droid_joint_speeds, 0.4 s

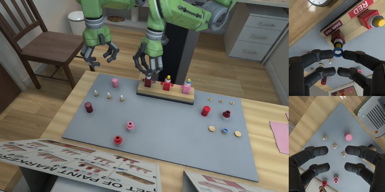R joints 11 -28 67 73 120 147 -26, 427 -268 913, 0 0 -100, -71 70 0, 29, tips 19 -22 130, 18 23 131, -18 22 130, -18 -22 130. L joints -44 -3 26 91 132 130 50, 396 -98 874, 16 -11 -98, 60 80 0, 13, tips 18 16 131, 18 -13 130, -18 -9 129, -18 9 129. Torso joints 751. Base. Camera 913 -11 1326, -65 -11 -76, -21 98 4

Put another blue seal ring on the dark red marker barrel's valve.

[0.00, 0.00, 0.00, 0.00, 0.00, 0.00, 0.00, 0.77, 0.000, 0.000, 0.000, 0.000, 0.000, 0.000, 0.000, 0.000, 0.000, 0.000, 0.000, 0.000, 0.02, 0.04, -0.06, -0.07, 0.06, -0.05, 0.02, 1.00, 0.000, 0.000, 0.000, 0.000, 0.000, 0.000, 0.000, 0.000, 0.000, 0.000, 0.000, 0.000, 0.000, 0.000, 0.000, 0.000]
